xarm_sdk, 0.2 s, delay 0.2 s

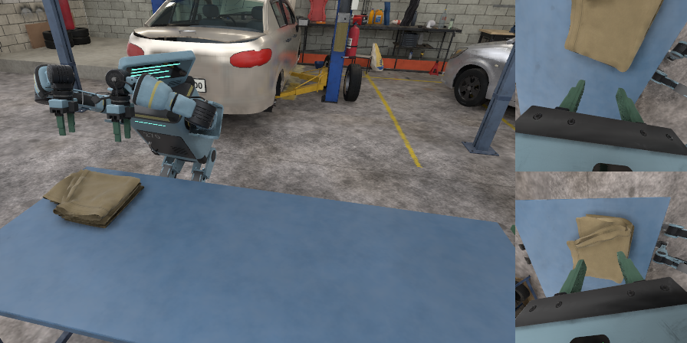R 534 -113 1091, 23 3 -97, -91 -34 -23, 57. L 505 121 1091, 23 3 -97, -96 -19 -23, 57. Base. Camera 1369 927 1588, -82 -26 -51, -31 95 2
right.set_servo_cartesian([533.6, -113.3, 1091.3, -166.9, -2.8, -70.2])
right.set_gripper_position(441)
left.set_servo_cartesian([504.6, 120.6, 1091.1, -166.8, -0.7, -79.2])
left.set_gripper_position(443)
base.move(0.0, 0.0, 0.0)

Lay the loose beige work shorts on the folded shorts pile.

right.set_servo_cartesian([543.7, -115.0, 1099.2, -166.9, -3.2, -69.1])
right.set_gripper_position(464)
left.set_servo_cartesian([512.9, 130.9, 1099.6, -166.6, -1.2, -78.6])
left.set_gripper_position(466)
base.move(0.0, 0.1, 0.0)
